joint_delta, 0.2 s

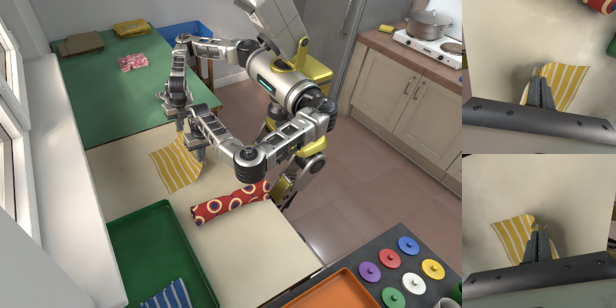R joints 81 57 -88 122 79 -86 -26, 382 -210 98, 8 0 -100, -100 -1 -8, 2. L joints 85 14 -93 104 80 -88 1, 377 -8 98, 7 1 -100, 100 2 7, 2. Torso joints 373. Base. Camera 645 728 919, -33 -61 -72, -88 47 0

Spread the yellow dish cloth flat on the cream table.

R472515471529469528521503 L470502478526476520528498 T502 B500500500
